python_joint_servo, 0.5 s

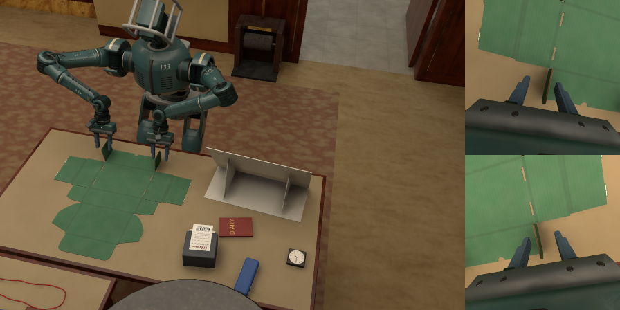R joints 112 41 -120 125 75 -66 85, 422 -147 64, 32 1 -95, 3 -100 0, 48. L joints 114 34 -122 125 -104 64 -85, 415 121 63, 33 0 -95, 3 -100 0, 50. Torso joints 313. Base. Camera 1647 741 1470, -68 -16 -72, -25 97 2
right.servo_j([1.946, 0.715, -2.089, 2.181, 1.313, -1.148, 1.485])
right.gripper.move(0.048)
left.servo_j([1.984, 0.596, -2.123, 2.182, -1.821, 1.125, -1.491])
left.gripper.move(0.050)
torso.move(0.313)
base.move(0.000, 0.000, 0.000)

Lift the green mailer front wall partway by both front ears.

right.servo_j([1.933, 0.705, -2.111, 2.224, 1.178, -1.145, 1.589])
right.gripper.move(0.040)
left.servo_j([1.969, 0.576, -2.141, 2.219, -1.948, 1.135, -1.387])
left.gripper.move(0.040)
